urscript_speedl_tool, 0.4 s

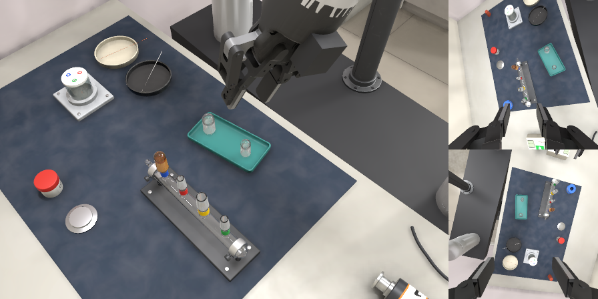R -113 259 566, 3 99 -12, -56 -9 -83, 85. L 19 348 332, -39 92 2, 82 33 47, 43. Camera 1451, -3 82 58, 100 4 0

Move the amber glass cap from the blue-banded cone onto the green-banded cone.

speedl(in_tool([0.000, 0.000, 0.000, 0.00, 0.00, 0.00]), a=5) # right
rq_move(0) # right
speedl(in_tool([0.037, -0.023, 0.115, 0.35, 0.17, -0.55]), a=5) # left
rq_move(128) # left
